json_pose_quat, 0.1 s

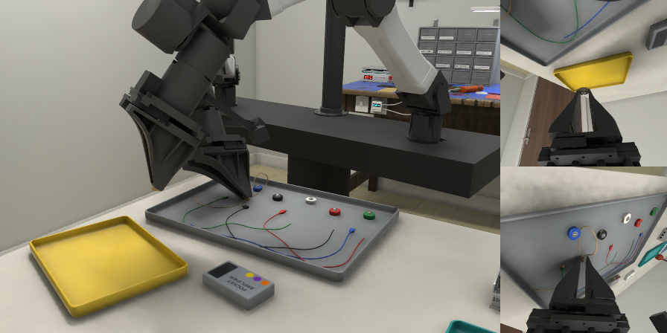R 455 166 20, 16 54 -83, -4 84 54, 10. L 632 180 91, 57 -21 -80, 35 94 0, 17. Camera 959 662 294, -69 -66 -31, -69 72 -1
{"right": {"position": [0.455, 0.166, 0.020], "rotation": [0.083, 0.004, 0.956, 0.280], "gripper": 0.010}, "left": {"position": [0.632, 0.180, 0.091], "rotation": [0.314, 0.168, 0.933, -0.059], "gripper": 0.017}}

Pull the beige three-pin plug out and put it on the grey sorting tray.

{"right": {"position": [0.456, 0.169, 0.024], "rotation": [0.086, 0.001, 0.954, 0.287], "gripper": 0.024}, "left": {"position": [0.650, 0.177, 0.086], "rotation": [0.322, 0.131, 0.937, -0.030], "gripper": 0.007}}
